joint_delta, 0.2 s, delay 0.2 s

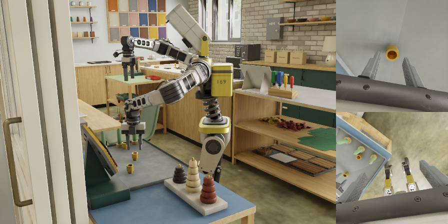R joints 113 13 -93 75 -69 98 -117, 465 -23 1183, 0 0 -100, 0 -100 0, 110. L joints 61 79 -84 118 74 -73 138, 337 348 893, 0 0 -100, -99 -14 0, 46. Torso joints 474. Base. Camera -126 1788 1417, 19 -95 -23, -98 -19 -3

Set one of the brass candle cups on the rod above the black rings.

R500500500501500500500500 L468479484471470540504500 B500500500
